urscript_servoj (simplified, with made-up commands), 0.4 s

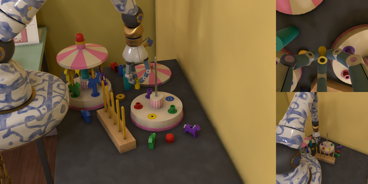R joints -17 43 12 105 -15 32 116, 476 203 86, 1 1 -100, 21 -98 -1, 14, tips 0 -14 146, 13 8 147, -14 8 147. Torso joints 570. Base. Camera 313 -905 759, 12 83 -55, 98 -18 -4
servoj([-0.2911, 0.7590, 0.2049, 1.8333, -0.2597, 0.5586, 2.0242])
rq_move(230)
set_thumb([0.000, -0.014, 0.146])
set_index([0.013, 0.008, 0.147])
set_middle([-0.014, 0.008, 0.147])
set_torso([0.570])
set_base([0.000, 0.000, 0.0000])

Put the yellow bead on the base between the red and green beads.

servoj([-0.1696, 0.5445, 0.2226, 2.0892, -0.2216, 0.5246, 1.9391])
rq_move(255)
set_thumb([0.000, -0.011, 0.145])
set_index([0.009, 0.005, 0.144])
set_middle([-0.010, 0.006, 0.145])
